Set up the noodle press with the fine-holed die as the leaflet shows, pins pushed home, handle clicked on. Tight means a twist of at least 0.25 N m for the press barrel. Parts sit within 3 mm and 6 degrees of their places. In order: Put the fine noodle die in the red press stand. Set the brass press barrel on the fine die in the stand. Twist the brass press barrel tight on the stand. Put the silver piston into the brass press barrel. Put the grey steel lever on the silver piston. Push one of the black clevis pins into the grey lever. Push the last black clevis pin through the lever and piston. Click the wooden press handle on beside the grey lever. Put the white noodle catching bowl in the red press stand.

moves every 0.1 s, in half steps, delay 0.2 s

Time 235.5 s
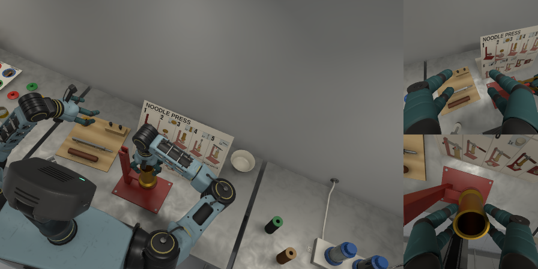C556 R483763384500600500599500487046t520469630i519531630m481532631r481468630e544724342 L426723420544571555578500438062t519539631i519461631m481460631r481540631e353739368

Rr500498501
hold
R502498499500494500500
R501498497500460500500
R501498497500420500500
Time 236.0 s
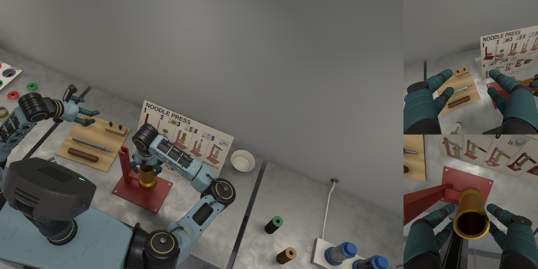C556 R483763384500600500599500487054t519465631i519536631m481535631r481464631e544724342 L426723420544571555578500438062t519539631i519461631m481460631r481540631e353739368

R501500497500388500500
R499500498501372502500
R499500498501368502500e506486499
R499498498501366502500
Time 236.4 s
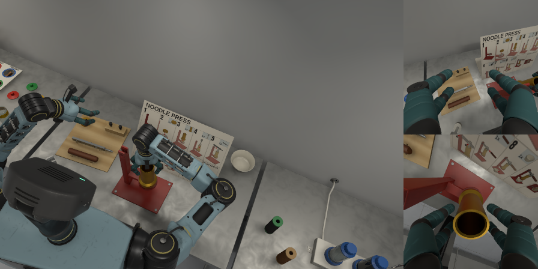C556 R483763384500600499595500530055t519465631i519536631m481535631r481464631e545722342 L426723420544571555578500438062t519539631i519461631m481460631r481540631e353739368

R501498497500364500500
R501498497500364500500
R501500497500364500500
R501500497500364500500e504486500
